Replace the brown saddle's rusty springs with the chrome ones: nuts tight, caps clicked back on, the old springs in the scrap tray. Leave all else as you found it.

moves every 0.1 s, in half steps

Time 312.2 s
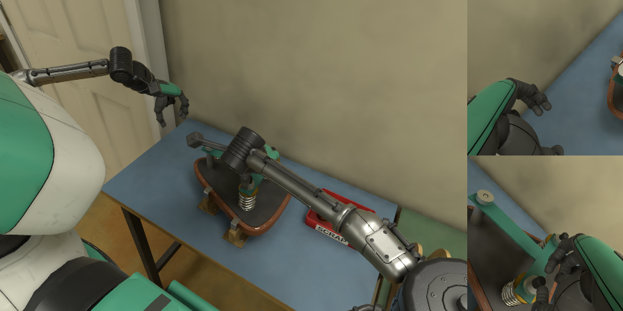C543 R513624373502600505535495594009t517530607i518564608m507543574r490540564l478540558e555570279 L460623428500600500429500429050t515486624i524421626m507421625r490460566l478461560e359584394

Rr500500502
Rl501500501
Rt500505500i500495500l501499501
hold
Ri500494500
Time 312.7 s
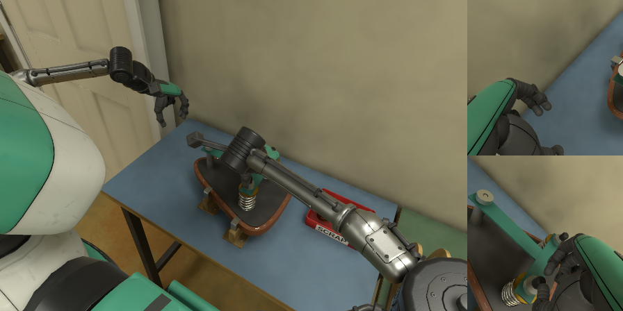C543 R513624373502600505535495594003t517534607i518560608m507543574r490540566l479539560e555570279 L460623428500600500429500429050t515486624i524421626m507421625r490460566l478461560e359584394

Ri501494500
Rt500501500i501494500
Rt500501500i501494500
Rt500502500i500495499
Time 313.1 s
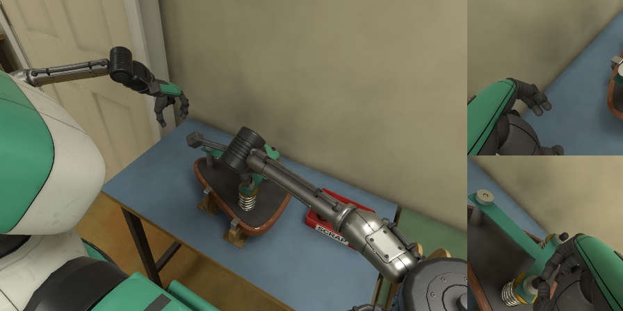C543 R513624373502600505535495594000t517535607i519554609m507543574r490540566l479539560e555570279 L460623428500600500429500429050t515486624i524421626m507421625r490460566l478461560e359584394

Rt500503500i500497499
Rt500504500
R500500500t500504500
R500502500t500505500
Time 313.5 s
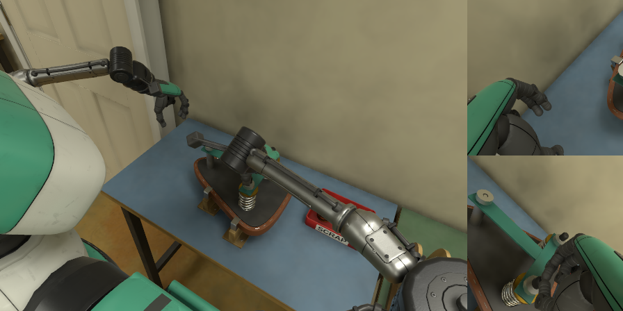C543 R513624373502600505535495594000t517539607i519552608m507543574r490540566l479539560e555570279 L460623428500600500429500429050t515486624i524421626m507421625r490460566l478461560e359584394

R500506500t500501499i500498499
R499508498t501504497i501495497m500500498r500501498l500500498
R499510498t501502498i501496498m500500497r500500497l501500497
R501512497t501507496i501493496
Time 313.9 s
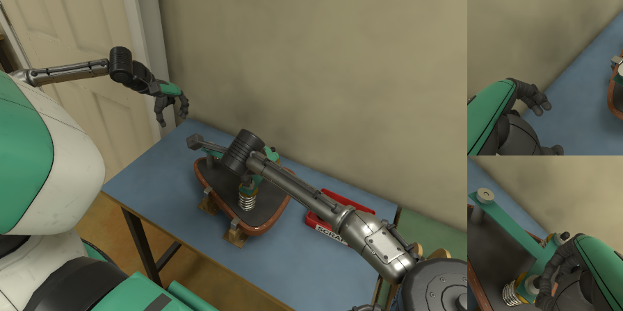C543 R513625373502600506535494594000t517540606i520551607m507543572r490540564l479539558e555570279 L460623428500600500429500429050t515486624i524421626m507421625r490460566l478461560e359584394

R501514497t502514492i503487492m500500497r500500497l501500497
R501518497t503518488i504483488m500500497r500500497
R501522497i504484489m500500497l500500498
R501524497m500500497r500500497l500500498
